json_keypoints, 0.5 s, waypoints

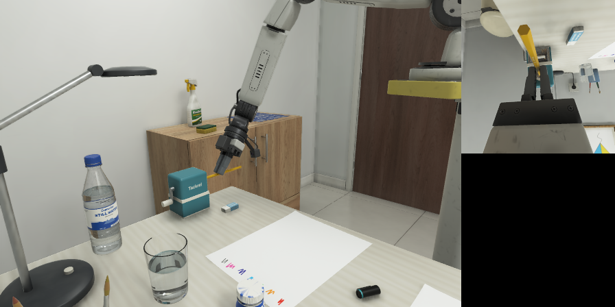R 534 -287 84, 53 26 -81, -44 90 0, 6. Camera 719 482 351, -26 -93 -27, -96 28 -4
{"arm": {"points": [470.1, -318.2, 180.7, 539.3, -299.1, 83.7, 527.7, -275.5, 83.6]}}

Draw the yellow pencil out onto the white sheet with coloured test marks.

{"arm": {"points": [437.0, -283.4, 179.9, 504.7, -261.6, 82.7, 495.6, -243.3, 82.6]}}
